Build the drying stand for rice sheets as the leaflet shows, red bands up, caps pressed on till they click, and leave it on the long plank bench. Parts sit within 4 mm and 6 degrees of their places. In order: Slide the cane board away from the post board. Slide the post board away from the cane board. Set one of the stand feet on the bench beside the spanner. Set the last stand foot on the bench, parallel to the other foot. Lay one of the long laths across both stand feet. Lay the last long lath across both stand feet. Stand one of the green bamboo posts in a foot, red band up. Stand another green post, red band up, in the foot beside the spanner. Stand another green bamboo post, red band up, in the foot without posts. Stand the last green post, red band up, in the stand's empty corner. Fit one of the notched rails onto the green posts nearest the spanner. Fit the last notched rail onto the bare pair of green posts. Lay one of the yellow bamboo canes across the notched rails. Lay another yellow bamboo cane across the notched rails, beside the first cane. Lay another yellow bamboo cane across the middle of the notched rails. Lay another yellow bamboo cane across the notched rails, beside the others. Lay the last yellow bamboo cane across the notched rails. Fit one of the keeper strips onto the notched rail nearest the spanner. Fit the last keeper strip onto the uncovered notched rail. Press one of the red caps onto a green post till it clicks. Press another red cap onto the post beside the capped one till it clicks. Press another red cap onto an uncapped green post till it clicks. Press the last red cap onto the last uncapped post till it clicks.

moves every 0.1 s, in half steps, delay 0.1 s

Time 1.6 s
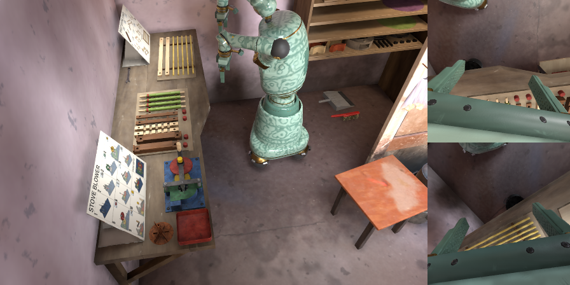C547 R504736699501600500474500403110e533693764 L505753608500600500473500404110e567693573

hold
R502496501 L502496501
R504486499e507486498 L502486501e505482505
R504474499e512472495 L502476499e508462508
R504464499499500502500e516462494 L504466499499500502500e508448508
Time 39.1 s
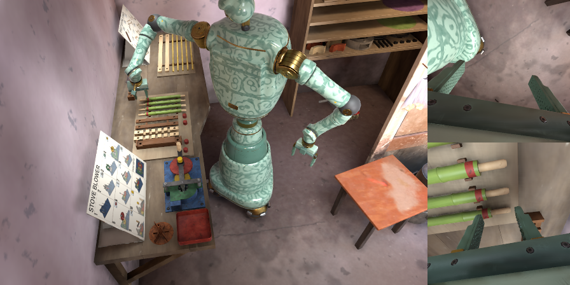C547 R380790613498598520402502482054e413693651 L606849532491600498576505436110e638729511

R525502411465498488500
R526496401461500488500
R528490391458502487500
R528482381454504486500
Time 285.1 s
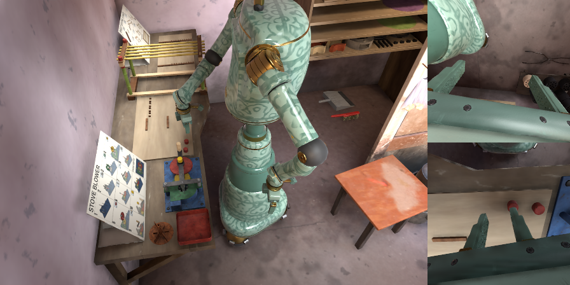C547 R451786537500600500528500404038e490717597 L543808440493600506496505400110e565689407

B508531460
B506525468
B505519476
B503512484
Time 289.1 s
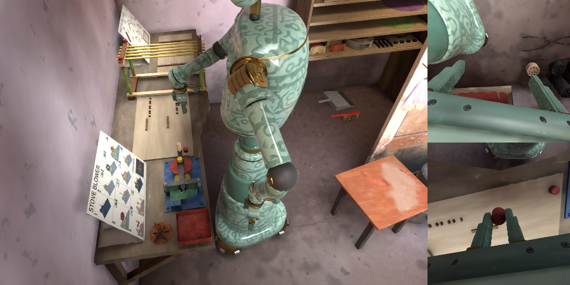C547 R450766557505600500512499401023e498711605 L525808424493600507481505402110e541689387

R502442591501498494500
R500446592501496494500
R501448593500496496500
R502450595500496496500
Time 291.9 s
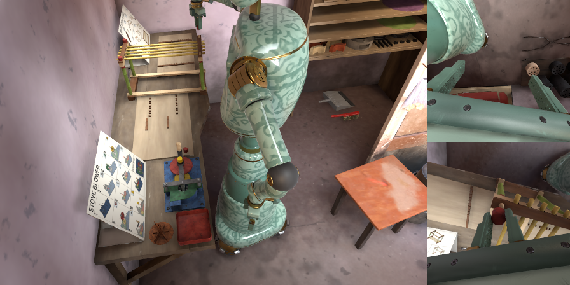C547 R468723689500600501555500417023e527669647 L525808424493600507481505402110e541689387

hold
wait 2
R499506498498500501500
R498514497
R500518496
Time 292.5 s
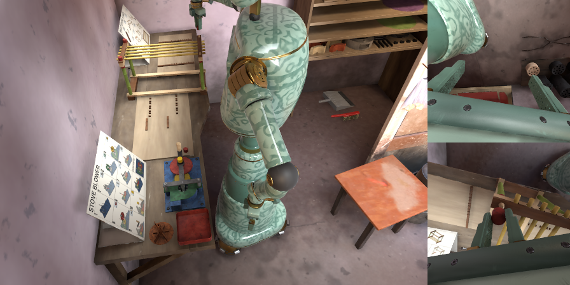C547 R467724689500600500555500417023e526669647 L525808424493600507481505402110e541689387

R500518496
R499518494
R499518494
R498518497
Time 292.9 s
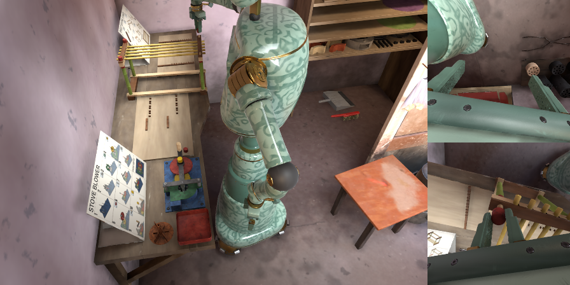C547 R467728688500600500555500417023e527671647 L525808424493600507481505402110e541689387

R499518498
R501518497
R502518499
R500510500
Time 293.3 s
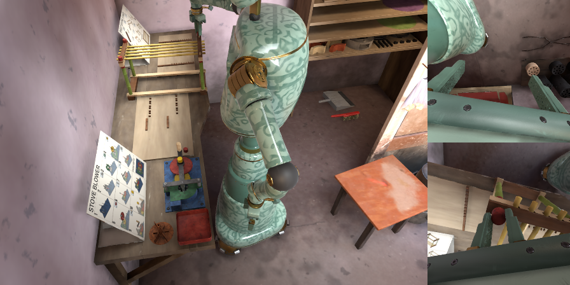C547 R467732687500600500555500417023e526673646 L525808424493600507481505402110e541689387

hold
R500500500
hold
hold
R500504500
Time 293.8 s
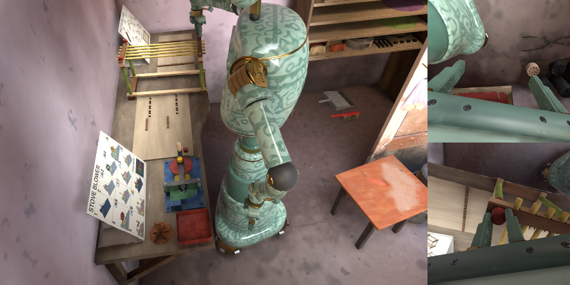C547 R467734687500600500555500417023e526673646 L525808424493600507481505402110e541689387

R500510500
R500514500
R500516500499500498500
R500520500
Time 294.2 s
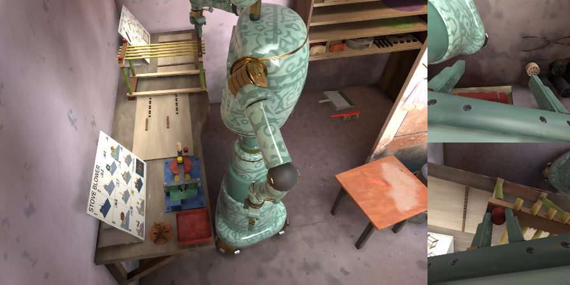C547 R467735687500600500555500417023e526674646 L525808424493600507481505402110e541689387

R500526500
hold
hold
R500518500
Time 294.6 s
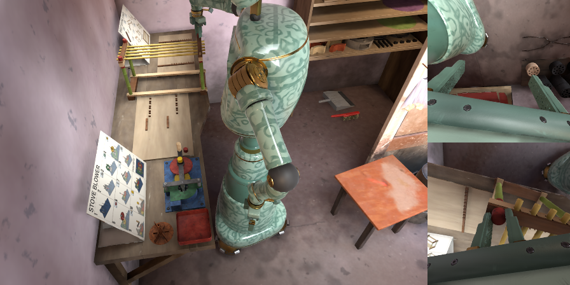C547 R467735687500600500555500417023e525675645 L525809423493600507481506402110e541689387

R500512500
R500506500
R500500500
R500494500
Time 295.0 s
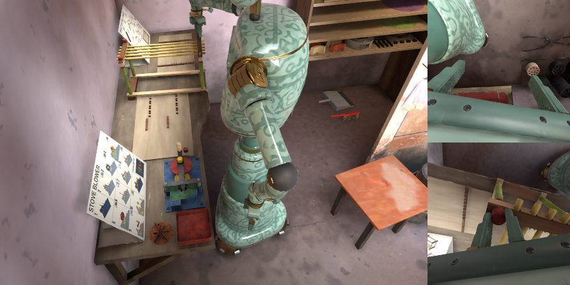C547 R467735687500600500555499417023e525674646 L525808424493600507481505402110e541689387

R500490500
R502490499
R502494499
hold
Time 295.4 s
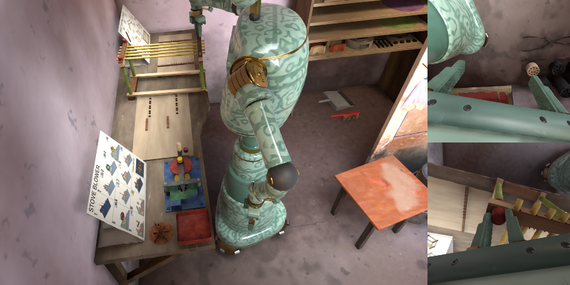C547 R467734687500600500555499417023e526674646 L525808424493600507481505402110e541689387

hold
R500504500
R500510500
hold
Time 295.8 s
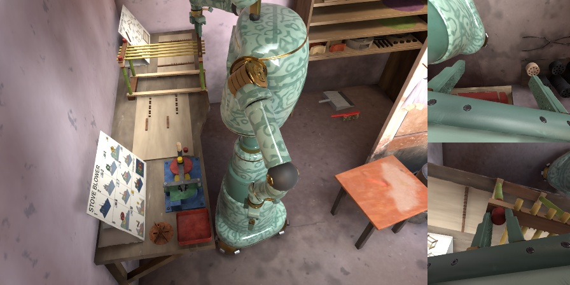C547 R467735687500600499555499417023e526674646 L525808424493600507481505402110e541689387

R502502499
hold
hold
R500502500500500500515
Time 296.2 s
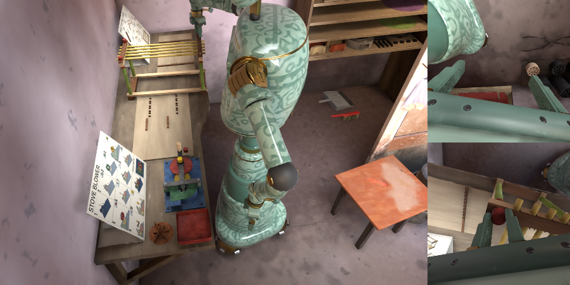C547 R467735687500600499555499417023e525674646 L525808424493600507481505402110e541689387

hold
hold
hold
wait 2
R502478499
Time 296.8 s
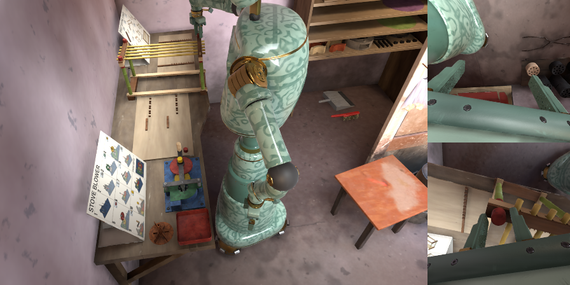C547 R467735687500600499555499417038e525674646 L525808424493600507481505402110e541689387

R500458496498498501500
R490460476497492502500
R478474453495484503500
R469486430495480503500
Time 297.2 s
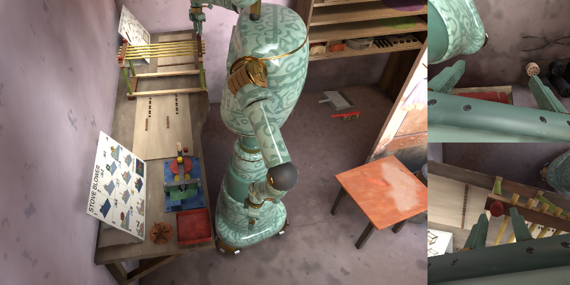C547 R466729685499600498557499418038e527671647 L525808424493600507481505402110e541689387

R461492411495480503500
R462500401493480504500
R466508399493480504500
R470516399494482506500
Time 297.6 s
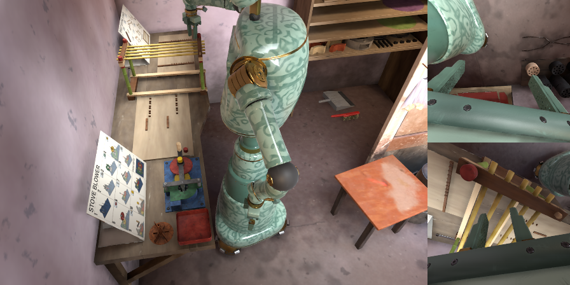C547 R458727667497600495569498428038e529671647 L525808424493600507481505402110e541689387

R470520399494484506500
R475526398495484503500
R477530399495486503500e485540483
R480534399495488503500e483546480
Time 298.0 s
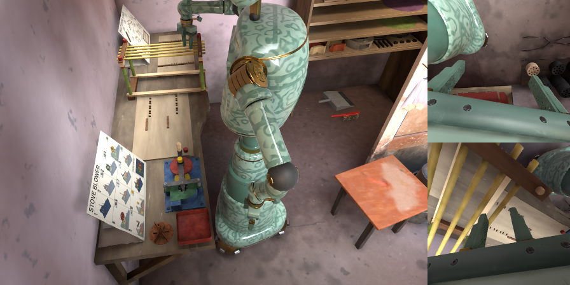C547 R452731645495599491578499438038e527676645 L525808424493600507481505402110e541689387

R485538403495488503500
R488542404495490503500
R490544405497490502500
R493546405498490504500
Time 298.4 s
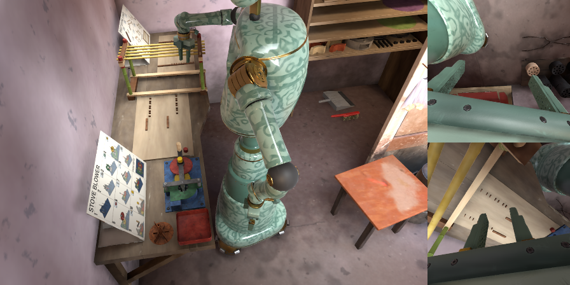C547 R448740623493599487583498445038e523686641 L525808424493600507481505402110e541689387

R495544404496492505500
R497544403495494503500e486552462
R498542405497494502500e483552457
R499540404497494502500e483548457
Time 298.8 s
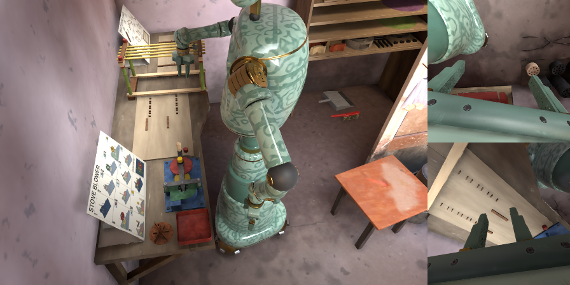C547 R447750601492598484587499450038e520696633 L525808424493600507481505402110e541689387

R499538404497496502500e483546454
R501540403497496502500
R501538403497496502500
R503538402497496502500
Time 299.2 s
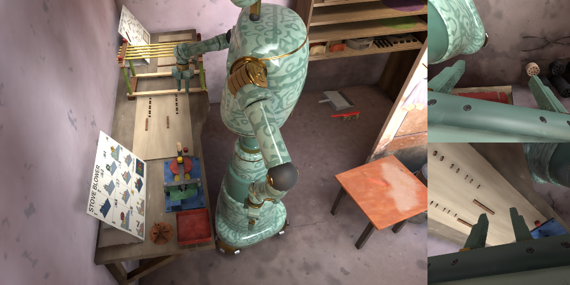C547 R447759579491598482589499454038e516707623 L525808424493600507481505402110e541689387

R503536402
R503536402498498501500
R503536402497496502500e490536431
R503536402
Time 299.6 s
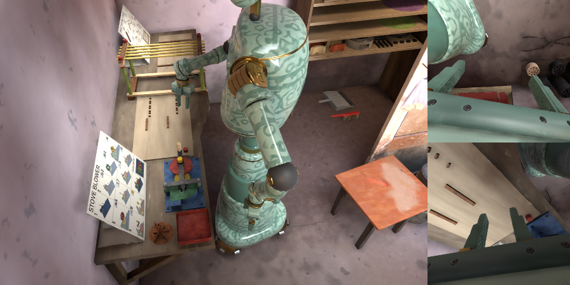C547 R447767558491598480590499456038e512715610 L525808424493600507481505402110e541689387

R505536401498498504500
R503534402498496504500
R502534405497496502500
R502534407497496502500
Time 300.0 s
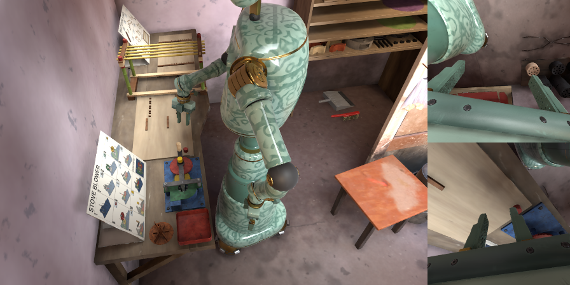C547 R448776535490597478591500458038e509721594 L525808424493600507481505402110e541689387

R501534415498496501500
R502526435499496503500
R501518457
R500508481
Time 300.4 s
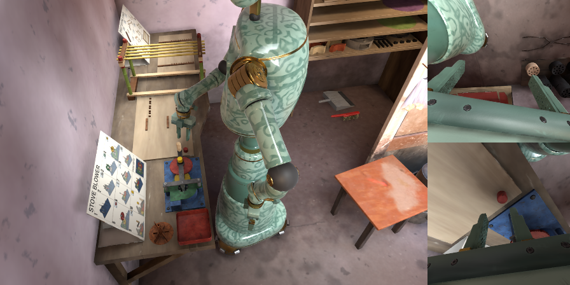C547 R448783517490597476592500461038e506723580 L525808424493600507481505402110e541689387

R500502496
hold
hold
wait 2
R503522501499500498506
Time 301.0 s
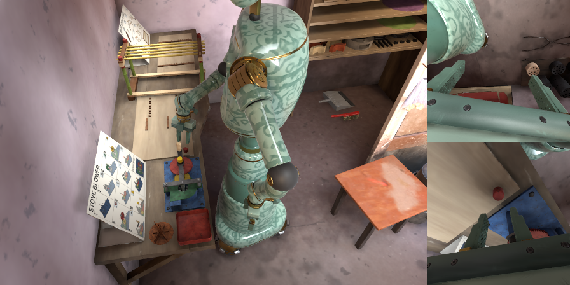C547 R448784514489597476592501461038e505723578 L525808424493600507481505402110e541689387

R506544501499498498500
R506550501
R503548501
R503542501
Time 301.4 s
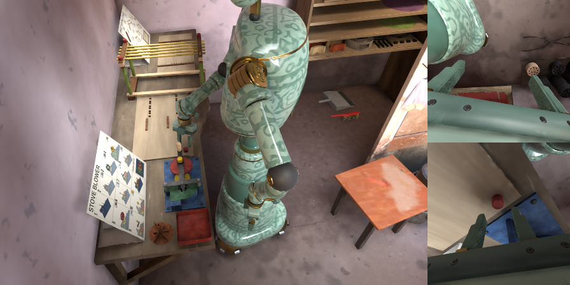C547 R449792514491597476593500462044e505723576 L525808424493600507481505402110e541689387

R501534502
R500520500
R500506500
hold
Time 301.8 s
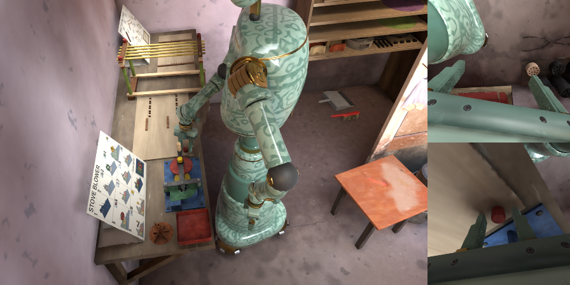C547 R450800514491597476593500462044e505723574 L525808424493600507481505402110e541689387

hold
R500498500500500500460
R500498500500500500460
R500500500500500500477
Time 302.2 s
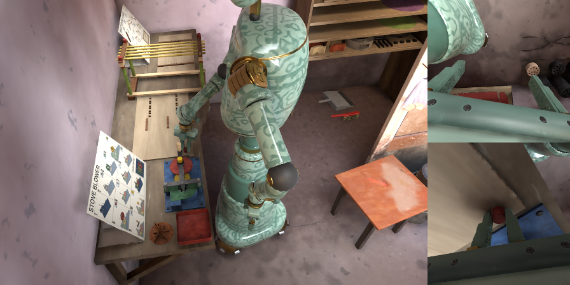C547 R450800514490597476593500462023e505723574 L525808424493600507481505402110e541689387

hold
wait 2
R500476500
R500454504500504500500
R503446524501514497500
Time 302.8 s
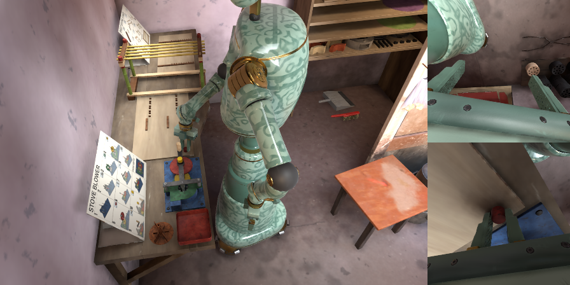C547 R450798514490596476593500462023e505723575 L525808424493600507481505402110e541689387

R507442545504522495500
R507438564506528494500
R506438578506530494500
R505440588504526495500
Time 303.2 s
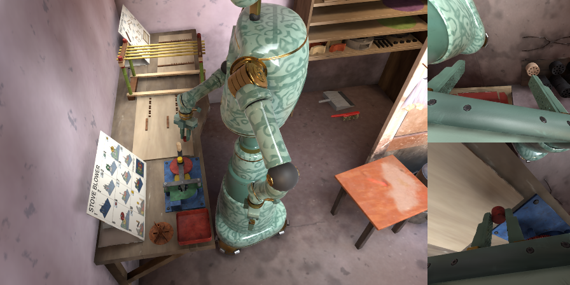C547 R450784523489597479586499448023e510724583 L525808424493600507481505402110e541689387

R505444591504524495500
R503448592502520496500
R502452595501514497500
R505454596501510497500
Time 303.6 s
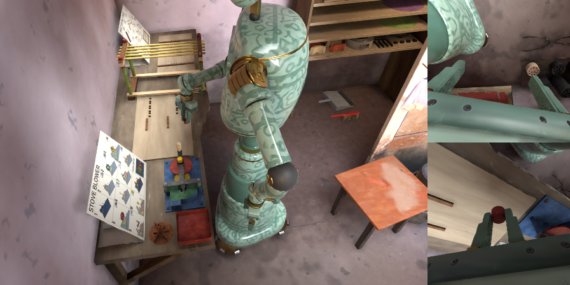C547 R451772543488598483575498434023e515722595 L525808424493600507481505402110e541689387

R505452596501508497500
R507452595500506500500
R508452594500504500500e527466566
R513452593500504500500e528462565
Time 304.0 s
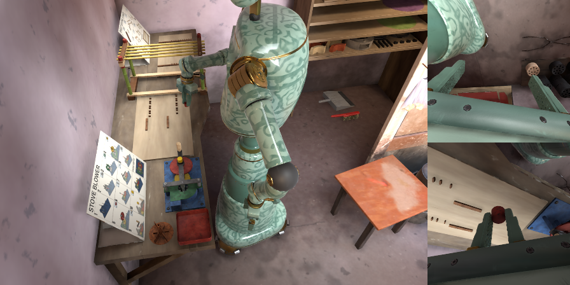C547 R452761563487598484570498429023e520716611 L525808424493600507481505402110e541689387

R516450594500504500500e529454566
R517450593e531448565
R517450593500502500500e534444563
R518452590498504501500e539442558
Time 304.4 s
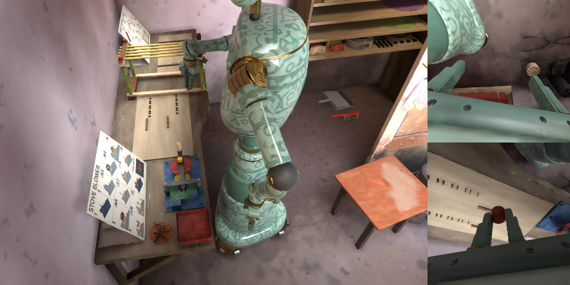C547 R455750584486598484569498427023e527707625 L525808424493600507481505402110e541689387

R520450589498504501500e540438553
R521450591498504501500e544434548
R522450590498504501500e542432542
R524452589500504500500e543434535
